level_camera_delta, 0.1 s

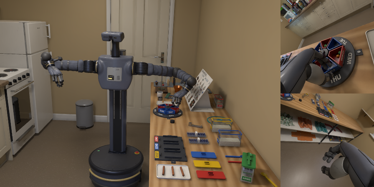R -564 511 1814, 6 100 -2, 74 -6 -67, 15, tips 15 32 124, 23 62 126, 7 62 125, -10 40 66, -22 39 59. L 306 694 1962, -5 100 1, 91 4 41, 16, tips 15 -31 125, 23 -62 125, 6 -62 125, -10 -40 65, -21 -39 60. Base. Camera 744, 1 29 96, 100 -3 0

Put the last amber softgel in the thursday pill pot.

R500500500500500500501i500500500m500500500r500500500l500500500 L495474512500507499504t500502500i500498500m500498500l500500500 B500500500
